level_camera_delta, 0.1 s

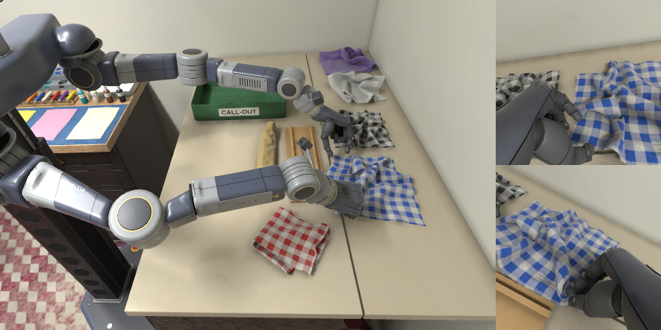R 189 625 484, 3 96 29, 100 -4 3, 0, tips 13 41 125, 24 51 126, 6 52 125, -10 41 61, -21 40 56. L 220 599 658, 9 89 -45, -97 -2 -23, 21, tips 15 -21 124, 15 -72 125, 7 -44 75, -10 -40 66, -22 -39 60. Base. Camera 641, -5 70 72, 100 7 0

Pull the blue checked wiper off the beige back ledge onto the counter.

R499505499500500501500t503513496i498494498m500496498r500500500l500500500 L501505500500500500501t500500500i500500500m500501500r500500499l500500500 B500500500
